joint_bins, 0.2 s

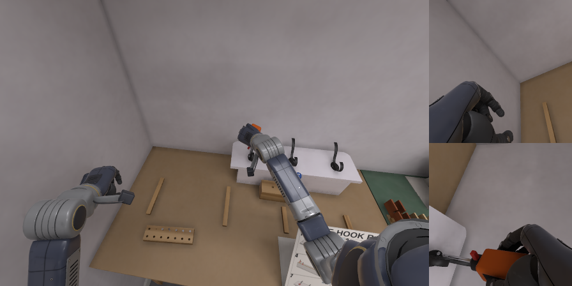R joints 44 29 -51 88 7 -47 -44, 636 -289 1158, 53 -56 -63, 74 67 3, 36, tips 15 20 124, 20 71 125, 4 71 125, -13 68 121, -27 66 109. L joints 67 14 -68 128 8 -81 10, 460 212 1216, 26 0 -97, -97 0 -26, 13, tips 15 -27 124, 15 -67 126, 6 -43 74, -10 -41 66, -22 -39 60. Torso joints 845. Base. Camera 114 -17 1708, 69 -14 -71, -20 -98 0

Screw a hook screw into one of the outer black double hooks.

128 127 128 124 129 133 128 56 127 128 129 128 128 128 128 128 128 128 128 128 127 128 128 128 128 128 128 128 128 128 36 128 128 128 128 128 128 128 128 128 128 128 128 128 128 128 128 128 128 128
